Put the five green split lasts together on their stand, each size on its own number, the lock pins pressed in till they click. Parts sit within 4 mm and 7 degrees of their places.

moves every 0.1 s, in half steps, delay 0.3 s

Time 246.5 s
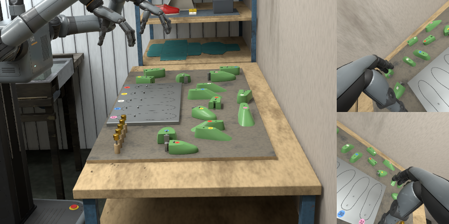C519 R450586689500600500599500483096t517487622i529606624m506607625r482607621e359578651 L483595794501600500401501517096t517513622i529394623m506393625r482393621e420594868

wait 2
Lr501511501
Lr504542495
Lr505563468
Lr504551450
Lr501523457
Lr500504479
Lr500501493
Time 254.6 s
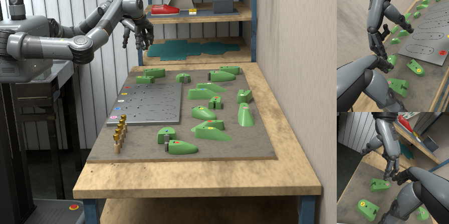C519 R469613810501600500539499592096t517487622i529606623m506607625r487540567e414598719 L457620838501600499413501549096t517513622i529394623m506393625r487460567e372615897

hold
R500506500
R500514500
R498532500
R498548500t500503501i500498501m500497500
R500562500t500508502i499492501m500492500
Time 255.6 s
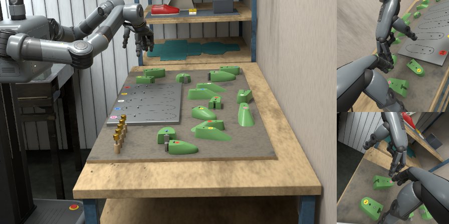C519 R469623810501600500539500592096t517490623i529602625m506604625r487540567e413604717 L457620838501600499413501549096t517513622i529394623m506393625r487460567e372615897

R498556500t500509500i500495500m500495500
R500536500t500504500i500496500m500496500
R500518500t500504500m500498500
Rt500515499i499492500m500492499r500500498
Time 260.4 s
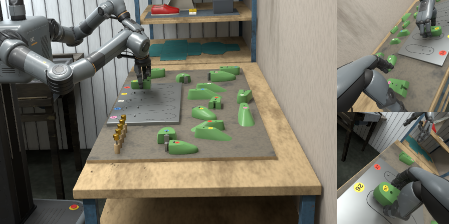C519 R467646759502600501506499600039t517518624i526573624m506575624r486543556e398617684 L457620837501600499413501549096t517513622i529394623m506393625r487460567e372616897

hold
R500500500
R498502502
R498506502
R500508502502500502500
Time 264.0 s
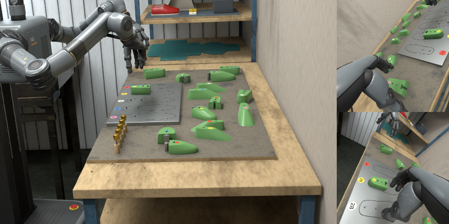C519 R461621726501600500554499584055t517510624i527582625m506582624r487540566e378607660 L457620837501600499413501549096t517513622i529394623m506393625r487460567e372616897

R479502371500560502500e406460465
R482502378500556500500e415456475
R483500398498548500500e435470486
R486500421498538500500e457478493
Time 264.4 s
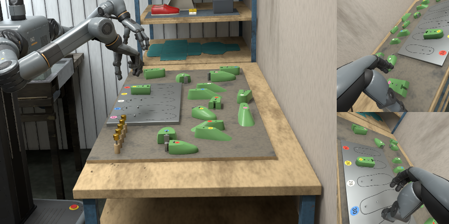C519 R457621698501600500586499552055t517510624i527582625m506582624r487540566e356601650 L457620837501600499413501549096t517513622i529394623m506393625r487460567e372615897

R493500452498522500500e474482496
R497502477500510502500
R499500492
R500498498
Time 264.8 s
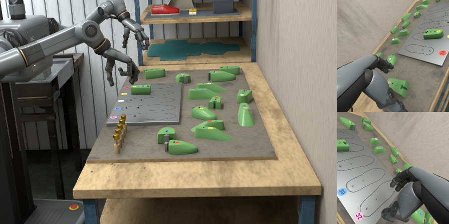C519 R453621678501600500598499521055t517510624i527582625m506582624r487540566e345596648 L457620837501600499413501549096t517513622i529394623m506393625r487460567e372615897

hold
hold
hold
R500492500e498492500 L500492500e500496498
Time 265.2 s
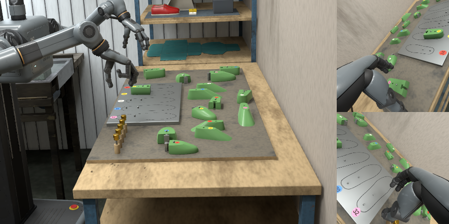C519 R453621676500600500598500519055t517510624i527582625m506582624r487540566e345595648 L457620838501600499413501549096t517513622i529394623m506393625r487460567e372615897

R500478500e498478500 L500478500e500482498
R500464500e498464500 L500464500e500464500
R500454502e500456500 L498454500e500454502
R500444500e502452500 L500444500e504450501
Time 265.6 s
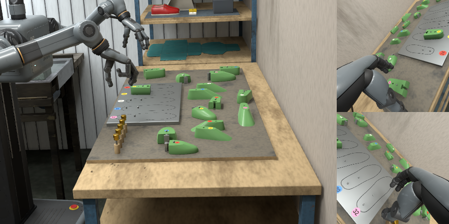C519 R453618676500600500598500519055t517510624i527582625m506582624r487540566e345593648 L457618837501600499413501549096t517513622i529394623m506393625r487460567e372614897

R500446500e500454500 L500446500e504452501
R500456500e498458500 L500454500e500456500
R500458500e498456500 L500458500e498458500
R500456500e498454500 L500456500e498456500
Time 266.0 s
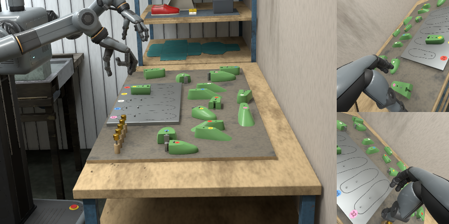C519 R453607676501600500598499519055t517510624i527582625m506582624r487540566e346583648 L457607837501600499413501549096t517513622i529394623m506393625r487460567e373603897

R498454500e498454500 L500456500e498456500
R500454500e498454500 L500454500e498454500
R500458500e498456500 L500458500e498456500
R500466500e496458499 L500466500e494460501
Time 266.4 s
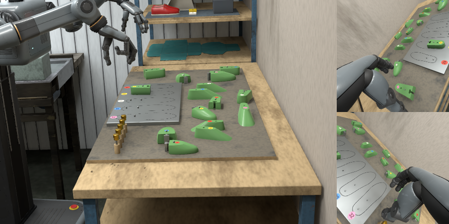C519 R453598676501600500598500519055t517510624i527582625m506582624r487540566e345574648 L457597837501600499413501549096t517513622i529394623m506393625r487460567e373594897

R500480500e496472499 L498480500e494474501
Re498490500
L500500500
hold
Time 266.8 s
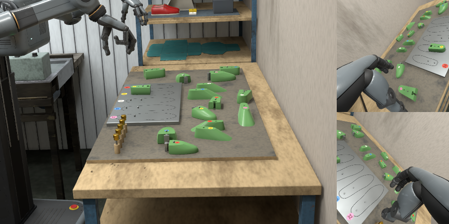C519 R453591676501600500598500519055t517510624i527582625m506582624r487540566e345567648 L457590837501600499413501549096t517513622i529394623m506393625r487460567e373587897

hold
hold
B500500498
B500500491
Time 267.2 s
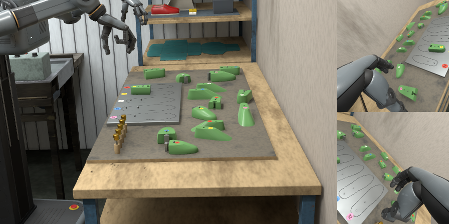C519 R453591676500600500598500519055t517510624i527582625m506582624r487540566e345565648 L457591837501600499413501549096t517513622i529394623m506393625r487460567e372586897

B500500479
R498500498 L500498498500502500500 B500500466
L501498496 B500500456
B500500447
R498500498 B500500439
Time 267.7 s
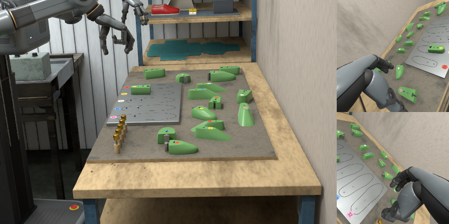C519 R451590674500600500599500517055t517510624i527582625m506582624r487540566e342565647 L459590835501600499414501551096t517513622i529394623m506393625r487460567e375586896

L500500498 B500500432
R498498500 B500500427
B500500423
B500500420
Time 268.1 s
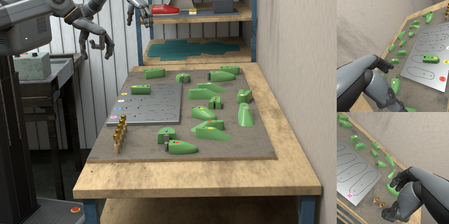C519 R433591656500600500600500502055t517510624i527582625m506582624r487540566e322565647 L466590814500600499423501564096t517513622i529394623m506393625r487460567e393586888

R498500500 L498498500 B500500418
R498500500498502500500 B500500420
B500500423
R500498502500500500500 B500500428
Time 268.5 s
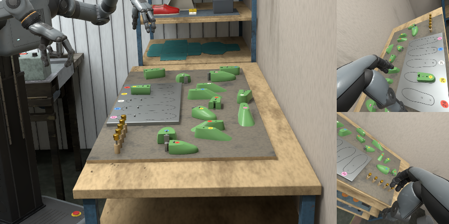C519 R399591633500600500597500476055t517510624i527582625m506582624r487540566e285565654 L470590777500600499442501582096t517513622i529394623m506393625r487460567e421585865

B500500434
B500500441
R502500500 B500500450
L502500502 B500500460
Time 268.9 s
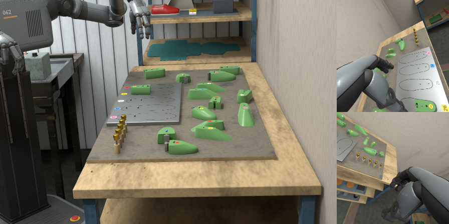C519 R368591622500600499590499457055t517510624i527582625m506582624r487540566e264565663 L467590749500600499460501591096t517513622i529394623m506393625r487460567e435585848

B500500471
R504498503 L501500504 B500500482
B501500493
R504500501 L502500502 B507500499
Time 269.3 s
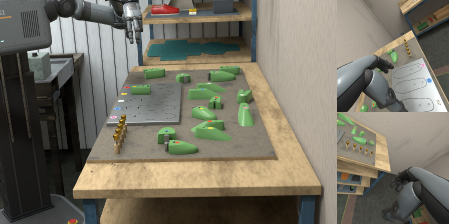C519 R342591617500600499582499443055t517510624i527582625m506582624r487540566e245565676 L460590726500600499475501597096t517513622i529394623m506393625r487460567e445585828

B519500501
B533500501
R505506491 B546500500
B555500500
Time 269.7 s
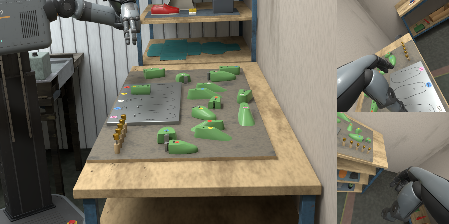C519 R339590616500600499581499441055t517510624i527582625m506582624r487540566e246565674 L460590723500600499478501597096t517513622i529394623m506393625r487460567e447586824

B561500500
B563500500
B561500500
B555500500
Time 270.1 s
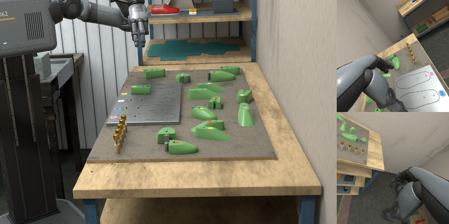C519 R349590602500600499581499441055t517510624i527582625m506582624r487540566e255565661 L470590708500600499477501597096t517513622i529394623m506393625r487460567e456586811

B547500500
B537500500
B524500500
B510500501
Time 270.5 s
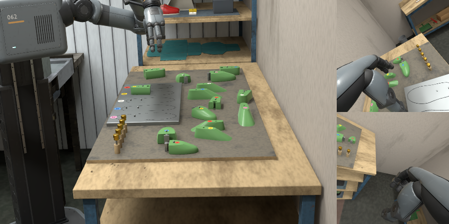C519 R365591577500600499581500441055t517510624i527582625m506582624r487540566e272565635 L486591684500600499477501597096t517513622i529394623m506393625r487460567e473586785

B501500509
B498500523
L499498508 B499500541
R506500499500498500500 L506502503500498500500 B500500556
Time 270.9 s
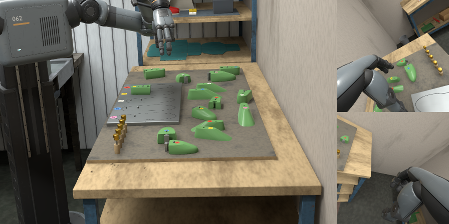C519 R371591570500600500581500441055t517510624i527582625m506582624r487540566e276565630 L491591676500600500477500597096t517513622i529394623m506393625r487460567e476586781

R510502498 B501500566
B500500571
B500500570
R497498504 B500500566
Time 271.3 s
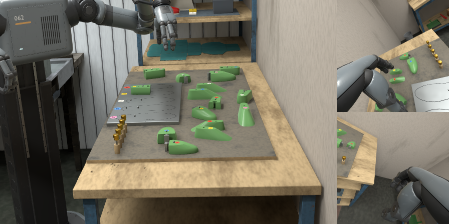C519 R390591573501600499588499452055t517510624i527582625m506582624r487540566e292565618 L496590695500600499464501593096t517513622i529394623m506393625r487460567e467586798

B500500559
R500502498 B500500547
R498502498 B500500531
R496500497 L498500498 B500500514
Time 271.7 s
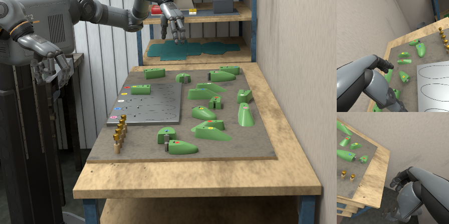C519 R419590582501600499595499469055t517510624i527582625m506582624r487540566e310565609 L501590721500600499448501585096t517513622i529394623m506393625r487460567e456586814

R494500497 L497498495
hold
R498500498
hold
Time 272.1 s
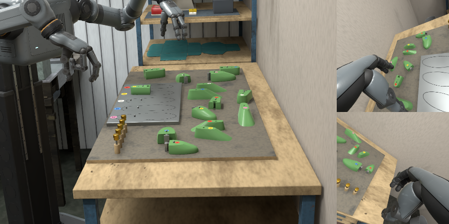C519 R434591589500600499598500479055t517510624i527582625m506582624r487541566e323565605 L501590736500600499439501579096t517513622i529394623m506393625r487460567e447586824

hold
hold
hold
R498500500
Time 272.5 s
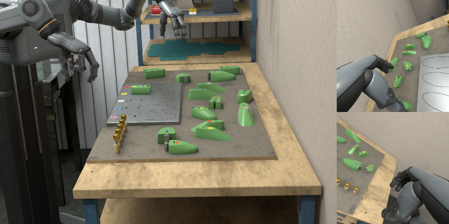C519 R433591588501600499598499479055t517510624i527582625m506582624r487541566e323565605 L501590735500600499440501580096t517513622i529394623m506393625r487460567e447586823

hold
hold
L503500505500498500500
L506500511500494500500t500498501i500501501m500502500
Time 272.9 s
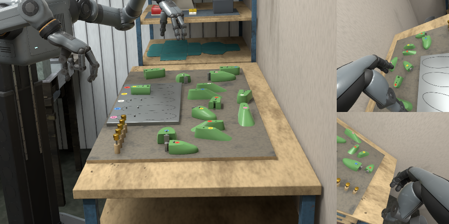C519 R433591588501600499598499479055t517510624i527582625m506582624r487541566e323565605 L501590735500600499440501580096t517513622i529394623m506393625r487460567e447586823

L518500529498480502500t500493502i499507501m500507500
L531500549497466504500t500489502i499511501m500512500
L546500572495452505500t500489501i499514501m500512500
L557500590493440505500t500488500i499511500m500512500
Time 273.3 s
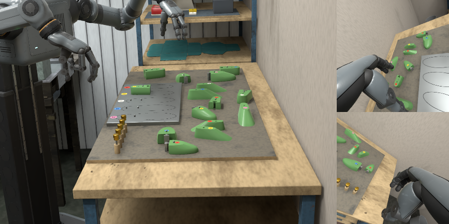C519 R433591588501600499598499479055t517510624i527582625m506582624r487541566e323565605 L502590736500600499437501578096t517512622i529395624m506394625r487460567e446586824

L563500603491432505500t500493501i500503500m500503500
L566502607491428503500t500501500m500501500
L568514608491426503500t500498500i500501500m500503500
L566530607492426501500t500485499i499509500m500509499r500500499
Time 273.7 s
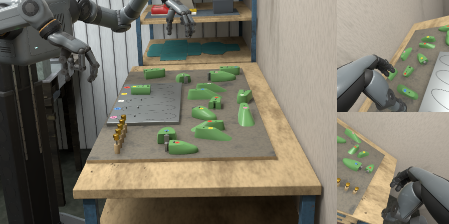C519 R433591588501600499598499479055t517510624i527582625m506582624r487541566e323565605 L511590750497600495416501554074t517499624i528410625m506408625r487460567e442588826

L566550607492426499500t500503499i500501500m500501500r500501500
L566566609492426497500t500501499i500499500m500499500e482518501
L566574607490428496500r500500501e488518498
L566578609491426495500e497520491
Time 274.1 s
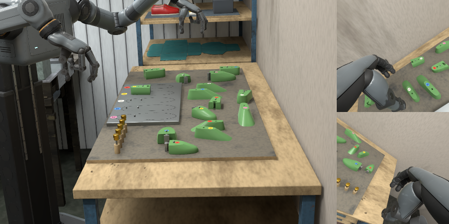C519 R433591588501600499598499479055t517510624i527582625m506582624r487541566e323565605 L525593772500599486400500503064t517493624i527413625m506413624r487459566e437591827

L565576605493428493500
L565576605495426491500
L565578605495426491500
L565578605496426489500
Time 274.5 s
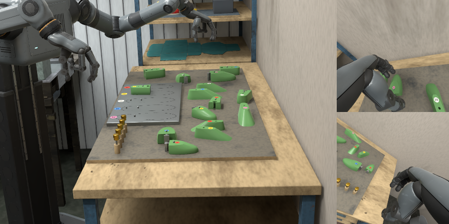C519 R433591589501600499598499479055t517510624i527582625m506582624r487541566e323565605 L541610798511598481416499445065t517494623i527412625m506412624r487460567e436596826

L565578603496428489500e556508452
L562578597498432490500e566500441
L552570581500442490500e566494437
L539562561501456492500
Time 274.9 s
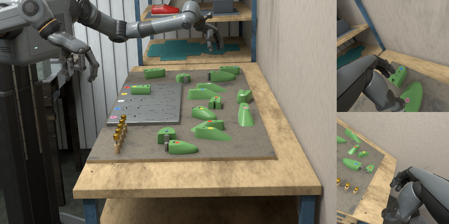C519 R433591589501600499598499479055t517510624i527582625m506582624r487540566e323565605 L554625818524596486451499413065t517494623i527412625m506412624r487460567e442599820

L524542538503472494500
L513522518503486496500
L505506507
L500500502500498498500
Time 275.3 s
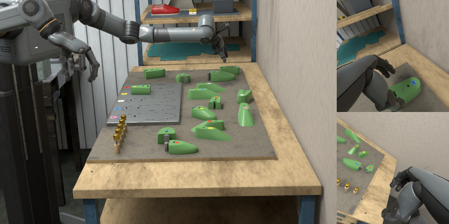C519 R433591589501600499598499479055t517510624i527582625m506582624r487541566e322565605 L565640836533594496491499400065t517494623i527412625m506412624r487460567e456598807

hold
hold
hold
hold
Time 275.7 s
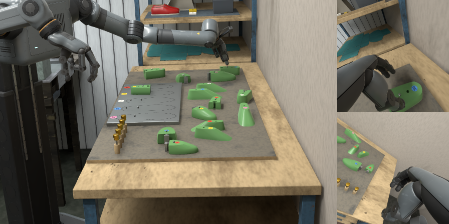C519 R433591588501600499598499479055t517510624i527582625m506582624r487541566e323565605 L567643838535594499497500400065t517494623i527412625m506412624r487460567e459598803

L502500498
hold
hold
hold
hold
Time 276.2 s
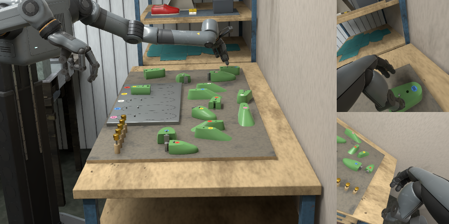C519 R433591589501600499598499479055t517510624i527582625m506582624r487541566e323565605 L567643838535594499497500400065t517494623i527412625m506412624r487460567e459598803

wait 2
L500502498
L499510492
L500518486500502500500
L500530484
L500540486500502500500
L501540492
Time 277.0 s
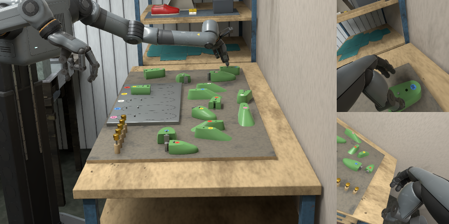C519 R433591589501600499598499479055t517510624i527582625m506582624r487540566e323565605 L567645837535594499497500400065t517494623i527412625m506412624r487460567e459598803

L501534496t500496500i500502500m500503500
L500522498t500493500i500504500m500505500
L500510500m500505500
Lt500495500i500504500m500505500
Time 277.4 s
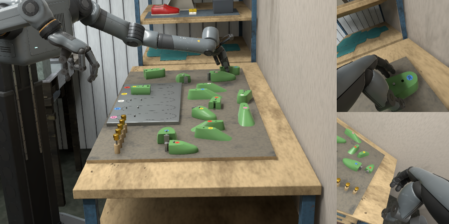C519 R433591589501600499598499479055t517510624i527582625m506582624r487541566e323565605 L568653835535594498496500400064t517493623i527412625m506412624r487460567e459600799

Lt500496500i500504500m500505500
Lt500496500i500505500m500505500
Lt500501500i500505500m500499500
Li500505500m500499500
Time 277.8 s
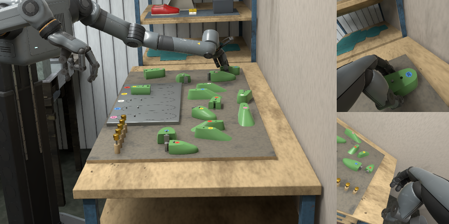C519 R433591588501600499598499479055t517510624i527582625m506582624r487541566e323565605 L568655834535594498496500400053t517487623i527417625m506418624r487460567e460601799

Li500505500
Lt500496500i500501500m500502500r500500499
Lt500488499i500504499m500506499r500500497
Lt501481498i500507499m500509499
Lt501481497i499509498m500508498r500500497
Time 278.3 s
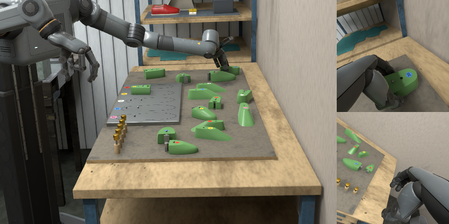C519 R433591589501600499598499479055t517510624i527582625m506582624r487541566e323565605 L568655835535594498496500400051t517488623i526423625m506418625r487460567e460601799

Lt502481497i499510498m500510498r500500497
L500492500r500500497
L498480498i499510499r500500497
L498458490500506500500r500500497
